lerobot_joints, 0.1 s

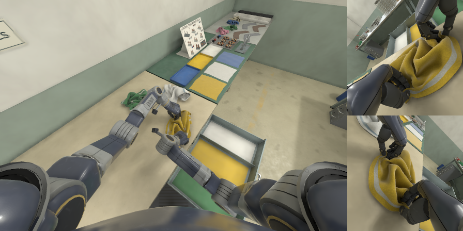R joints -32 9 -21 90 -34 -98 88, 385 -28 815, 0 1 -100, 76 -65 0, 5, tips 15 39 122, 21 58 125, 4 60 125, -12 55 122, -28 58 110. L joints -5 54 -25 26 60 -76 -100, 570 -4 816, 9 -3 -100, 27 96 -1, 1, tips 14 -41 122, 21 -56 124, 4 -56 124, -13 -54 122, -27 -56 109. Torso joints 638. Base. Head 0 54. Camera 104 1 1490, 58 0 -81, 0 -100 0
{"right_j1.pos": -31.5, "right_j2.pos": 9.2, "right_j3.pos": -20.6, "right_j4.pos": 89.6, "right_j5.pos": -34.0, "right_j6.pos": -97.9, "right_j7.pos": 87.5, "right_grip.pos": 6, "right_thumb_x.pos": 15.3, "right_thumb_y.pos": 38.7, "right_thumb_z.pos": 122.3, "right_index_x.pos": 20.6, "right_index_y.pos": 57.8, "right_index_z.pos": 124.9, "right_middle_x.pos": 3.7, "right_middle_y.pos": 60.4, "right_middle_z.pos": 124.5, "right_ring_x.pos": -12.1, "right_ring_y.pos": 55.1, "right_ring_z.pos": 121.5, "right_little_x.pos": -28.0, "right_little_y.pos": 57.6, "right_little_z.pos": 109.6, "left_j1.pos": -5.3, "left_j2.pos": 54.2, "left_j3.pos": -25.4, "left_j4.pos": 25.7, "left_j5.pos": 59.5, "left_j6.pos": -75.8, "left_j7.pos": -100.2, "left_grip.pos": 1, "left_thumb_x.pos": 14.5, "left_thumb_y.pos": -40.5, "left_thumb_z.pos": 122.0, "left_index_x.pos": 21.0, "left_index_y.pos": -56.2, "left_index_z.pos": 124.1, "left_middle_x.pos": 3.7, "left_middle_y.pos": -56.4, "left_middle_z.pos": 124.0, "left_ring_x.pos": -12.5, "left_ring_y.pos": -53.7, "left_ring_z.pos": 121.8, "left_little_x.pos": -27.4, "left_little_y.pos": -55.7, "left_little_z.pos": 109.2, "t1.pos": 638.4, "forward.pos": 0.0, "left.pos": 0.0, "turn_left.pos": 0.0, "pan.pos": 0.0, "tilt.pos": 54.4}

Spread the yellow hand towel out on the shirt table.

{"right_j1.pos": -31.9, "right_j2.pos": 9.9, "right_j3.pos": -20.5, "right_j4.pos": 89.7, "right_j5.pos": -33.9, "right_j6.pos": -99.9, "right_j7.pos": 89.0, "right_grip.pos": 0, "right_thumb_x.pos": 16.4, "right_thumb_y.pos": 49.7, "right_thumb_z.pos": 118.3, "right_index_x.pos": 20.8, "right_index_y.pos": 50.3, "right_index_z.pos": 122.6, "right_middle_x.pos": 3.9, "right_middle_y.pos": 57.3, "right_middle_z.pos": 123.4, "right_ring_x.pos": -12.1, "right_ring_y.pos": 54.8, "right_ring_z.pos": 121.4, "right_little_x.pos": -28.0, "right_little_y.pos": 56.6, "right_little_z.pos": 109.6, "left_j1.pos": -5.2, "left_j2.pos": 54.0, "left_j3.pos": -25.6, "left_j4.pos": 26.7, "left_j5.pos": 59.1, "left_j6.pos": -76.4, "left_j7.pos": -98.6, "left_grip.pos": 0, "left_thumb_x.pos": 16.6, "left_thumb_y.pos": -49.7, "left_thumb_z.pos": 118.8, "left_index_x.pos": 20.6, "left_index_y.pos": -50.6, "left_index_z.pos": 122.1, "left_middle_x.pos": 3.8, "left_middle_y.pos": -54.0, "left_middle_z.pos": 123.0, "left_ring_x.pos": -12.5, "left_ring_y.pos": -53.8, "left_ring_z.pos": 121.7, "left_little_x.pos": -27.3, "left_little_y.pos": -55.7, "left_little_z.pos": 109.2, "t1.pos": 637.9, "forward.pos": -0.1, "left.pos": -0.1, "turn_left.pos": 0.0, "pan.pos": 0.1, "tilt.pos": 54.4}
